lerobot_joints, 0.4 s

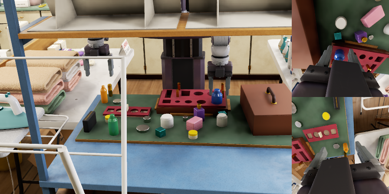R joints 16 38 15 92 0 34 -16, 471 -308 192, 0 0 -100, 0 -100 0, 94. L joints 1 47 21 82 1 30 -1, 502 195 126, 0 -1 -100, 1 -100 1, 54. Torso joints 836. Base. Camera 1955 171 750, -90 -17 -40, -16 98 -6
{"right_j1.pos": 16.2, "right_j2.pos": 38.4, "right_j3.pos": 15.3, "right_j4.pos": 92.3, "right_j5.pos": 0.0, "right_j6.pos": 33.9, "right_j7.pos": -16.2, "right_grip.pos": 100, "left_j1.pos": 1.1, "left_j2.pos": 47.0, "left_j3.pos": 21.2, "left_j4.pos": 81.7, "left_j5.pos": 0.9, "left_j6.pos": 30.4, "left_j7.pos": -1.0, "left_grip.pos": 57, "t1.pos": 835.5, "forward.pos": 0.0, "left.pos": 0.0, "turn_left.pos": 0.0}

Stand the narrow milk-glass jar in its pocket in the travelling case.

{"right_j1.pos": 16.2, "right_j2.pos": 38.4, "right_j3.pos": 15.4, "right_j4.pos": 92.4, "right_j5.pos": 0.0, "right_j6.pos": 33.9, "right_j7.pos": -16.2, "right_grip.pos": 100, "left_j1.pos": 2.1, "left_j2.pos": 64.0, "left_j3.pos": 13.4, "left_j4.pos": 61.8, "left_j5.pos": 0.4, "left_j6.pos": 40.8, "left_j7.pos": -0.4, "left_grip.pos": 57, "t1.pos": 835.6, "forward.pos": -0.1, "left.pos": 0.0, "turn_left.pos": 0.0}
